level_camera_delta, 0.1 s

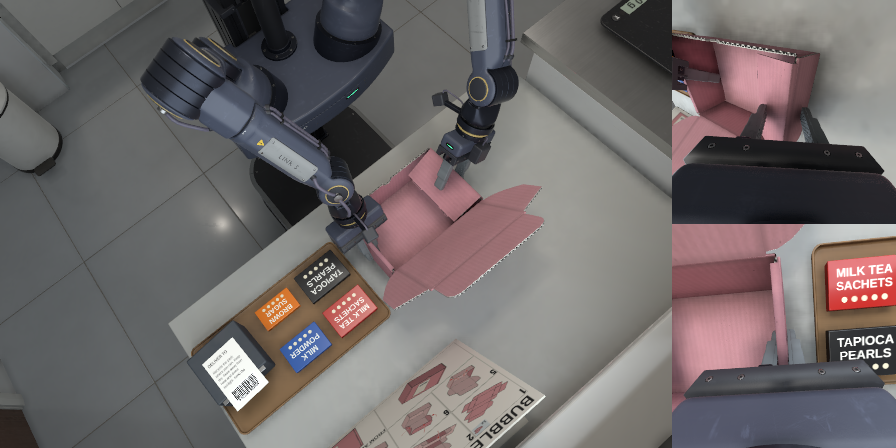R -71 1028 335, 23 92 -31, -79 -1 -62, 9. L 98 987 474, -31 88 -37, 69 47 54, 49. Base. Camera 1051, -13 92 36, 99 14 0

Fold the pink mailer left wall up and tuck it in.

R500507500499500500491 L499506498502498489497
